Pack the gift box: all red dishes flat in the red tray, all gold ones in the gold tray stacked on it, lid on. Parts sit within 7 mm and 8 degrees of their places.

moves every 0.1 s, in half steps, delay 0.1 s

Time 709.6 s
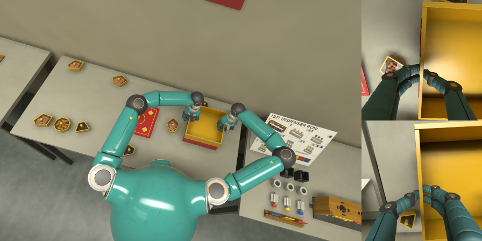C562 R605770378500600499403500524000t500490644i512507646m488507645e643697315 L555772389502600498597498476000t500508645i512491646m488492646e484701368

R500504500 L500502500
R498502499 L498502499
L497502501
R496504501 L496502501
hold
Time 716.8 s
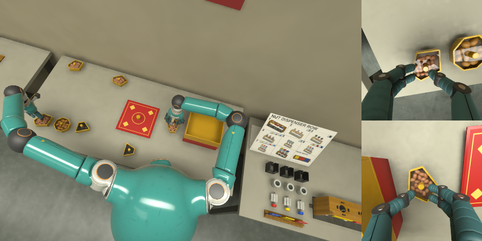C562 R532780388500600499404500528026t500478645i512521646m488521647e597701357 L344780381500600499588499452025t500522646i512479646m488480646e382702321

L502500501
hold
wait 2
L503502497t500495500i500504501m500504501
L506504494
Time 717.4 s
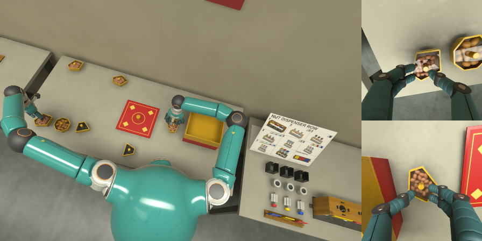C562 R532780388500600500404500528026t500478645i512521646m488521647e597701357 L344780381500600500588500452025t500522646i512479646m488480646e382702321

L507508492t500495500i500504500m500504500
L508514490t500495500i500506500m500506500
L507520492t500495500i500506500m500506500
L504522495500502500500t500495500i500505500m500505500
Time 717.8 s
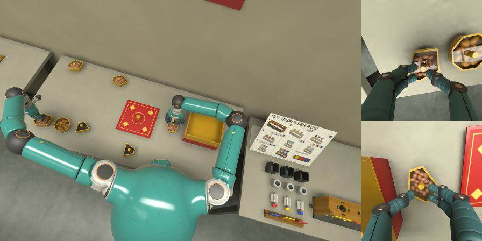C562 R532780388500600500404500528026t500478645i512521646m488521647e597701357 L345782380500600499588500452013t500515646i512485647m488485647e381702318

L501516498t500497499i500503499m500503499
L501510498t500491496i500508497m500507497
Lt500485493i500512495m500511495
Lt500485493i500513495m500510496
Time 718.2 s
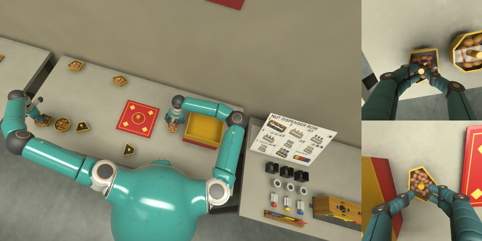C562 R532780388500600500404500528026t500478645i512521646m488521647e597701357 L346785379500600500587500452006t500512645i512488647m488490646e381702318

Li500514494m500507497
Li500515494
L500502500500500500500t500488494
Lt500488495m500501500
hold
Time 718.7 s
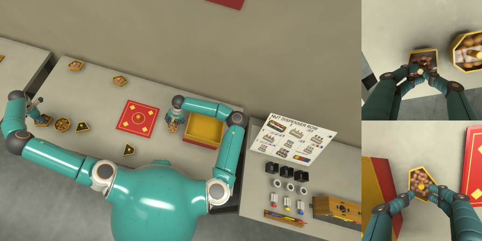C562 R532780388500600499404500528026t500478645i512521646m488521647e597701357 L346785379500600500588500452000t500510644i512487647m488499643e381702318

Lt500489495i500514495m500500501
Lt500490496i500512496
Lt500491496i500511496m500499500
Lt500492497m500499500
Lt500493497i500510496m500498500
Rt500503500i500497500m500496500 Lt500494498m500498501
R500504500t500504500i500496500m500495500 L500500500t500494497i500511496
R501508498m500495500 L502492501500498500500t500493497
R501516498t500504501i500496501m500495500 L510476501500494500500
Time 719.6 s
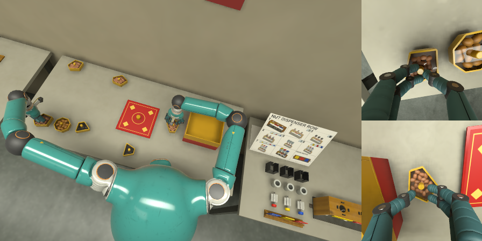C562 R532780388500600500404500528021t500480645i512519646m488518647e597701357 L346785379500600500588500452001t500510645i512487647m488497644e381702318

R501520498502500501500t500504501i500496501m500495500 L523458501500490500500
R501520498t500505500i500495500m500495500 L542440499500484500500
R500514500t500506500i500494500m500495500 L559428501502476501500
R500508500t500508497i500494498m500494498 L570422500500470500500
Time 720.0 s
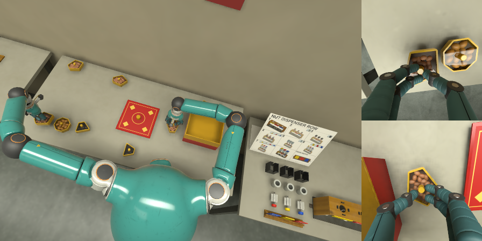C562 R532784387500600500404500528010t500486646i512513647m488512647e597704357 L352775379500600500592500460001t500510645i512487647m488496644e380698310

Rt500515493i500488495m500489495 L574424499501468498500
Rt500519490i500484493m500487494 L573430501501468498500
Rt500515493i500486494m500492496 L574438499500468500500
Rt500513494i500484494 L576454500500466500500
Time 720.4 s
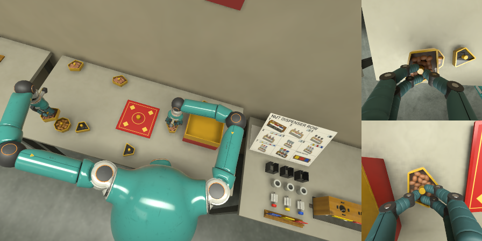C562 R532784387500600500404500528000t500490644i512513647m488502643e597704357 L366761379500600500598501480001t500510645i512487647m488496644e379697305

R500500500t500512495i500486495m500499500 L578472501501466498500
R500496500t500511495i500486494 L578488501499466497500
R500488500t500510495m500500501 L577496498499468497500
R500470500t500509496i500488495m500501500 L577500498501468498500
